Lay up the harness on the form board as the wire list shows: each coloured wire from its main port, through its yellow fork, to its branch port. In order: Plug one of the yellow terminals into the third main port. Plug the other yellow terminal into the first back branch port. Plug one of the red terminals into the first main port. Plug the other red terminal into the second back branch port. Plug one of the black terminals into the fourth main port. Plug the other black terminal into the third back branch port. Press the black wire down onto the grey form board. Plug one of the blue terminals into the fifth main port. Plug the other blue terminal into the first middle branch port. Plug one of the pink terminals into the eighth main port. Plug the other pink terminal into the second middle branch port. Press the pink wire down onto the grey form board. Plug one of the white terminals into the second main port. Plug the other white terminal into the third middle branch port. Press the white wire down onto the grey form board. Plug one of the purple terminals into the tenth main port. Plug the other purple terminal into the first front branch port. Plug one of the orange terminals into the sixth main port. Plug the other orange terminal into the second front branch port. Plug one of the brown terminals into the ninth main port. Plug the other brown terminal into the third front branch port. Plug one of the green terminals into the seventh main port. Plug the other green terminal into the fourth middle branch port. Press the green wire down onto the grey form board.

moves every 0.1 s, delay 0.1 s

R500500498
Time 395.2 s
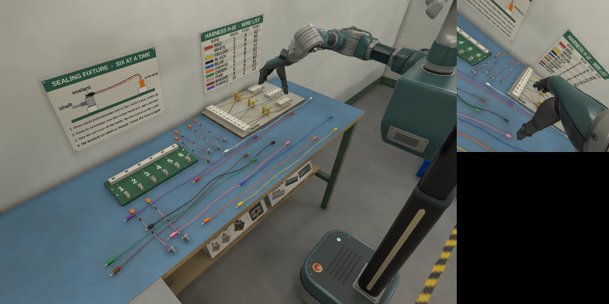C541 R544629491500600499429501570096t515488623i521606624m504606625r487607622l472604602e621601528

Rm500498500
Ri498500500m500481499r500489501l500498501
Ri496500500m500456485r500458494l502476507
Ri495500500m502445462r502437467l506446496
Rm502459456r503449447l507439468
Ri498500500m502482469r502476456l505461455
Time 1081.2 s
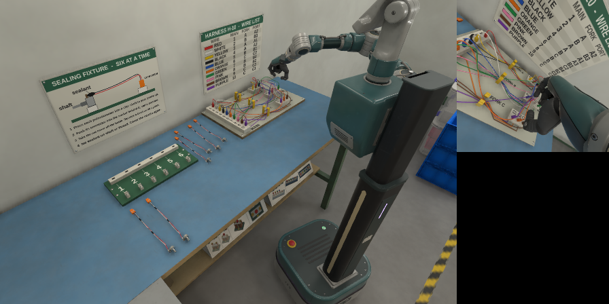C541 R570658566511599509433501574022t517521607i517572608m507544574r490540566l479539560e664612555

R562494481t499498500i499502500e561497488
R562495481t498493503i498507503e562499483
R561495482t500497502i500503500
R555496484t500493507i499507507
R544495487t500491511i499511514
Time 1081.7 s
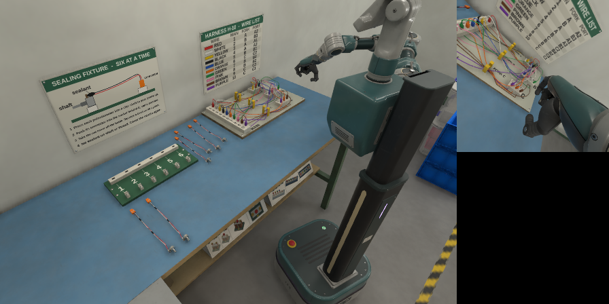C541 R601655557511599509433501574032t515514610i516579610m507544574r490540566l479539560e694612545

R525497492t500487514i500512515
R509500496t501483510i500516509
Rt501483504i501515501
R499500499i500511498
Rt499493499
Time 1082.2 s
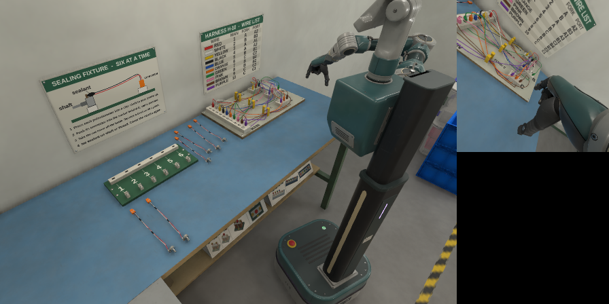C541 R607654555511599508432502574067t516491624i515602625m507544574r490540566l479539560e700613542

hold
hold
hold
hold
hold
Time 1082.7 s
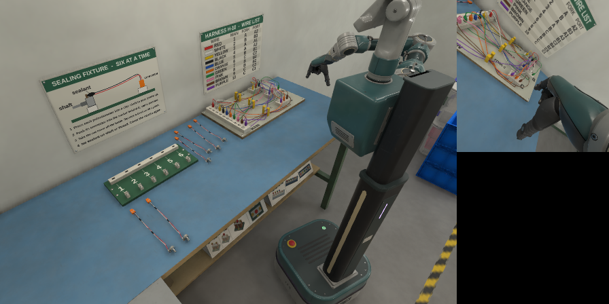C541 R607654555511599508433502574070t515488623i515601625m507544574r490540566l479539560e700612542

hold
hold
hold
hold
hold
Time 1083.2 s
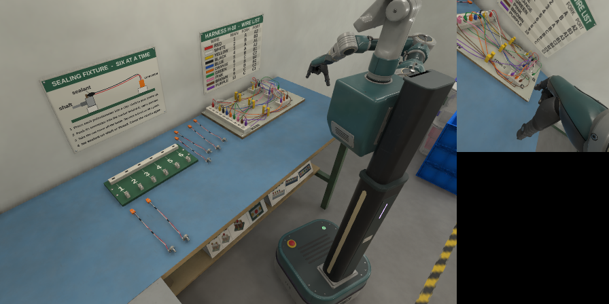C541 R607654555511599508433502574070t515488623i515601625m507544574r490540566l479539560e700612542

done
